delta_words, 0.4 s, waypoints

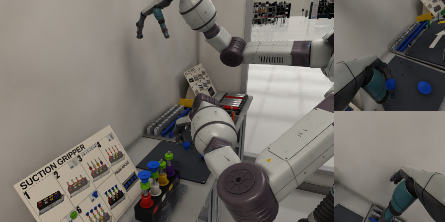R -70 89 1226, 0 100 0, -91 0 42, 119, tips 21 -14 152, 30 130 154, 6 130 155. L 69 552 1016, -2 100 3, 67 4 -75, 36, tips 22 -29 153, 34 -85 154, 9 -86 154. Base. Camera 670, -1 36 93, 100 4 0

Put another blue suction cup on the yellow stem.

R right 0 tipaway 0 L left 37 up 52 near 76 ccw 8 close 16t500493499i500504500m500505499 B500500499
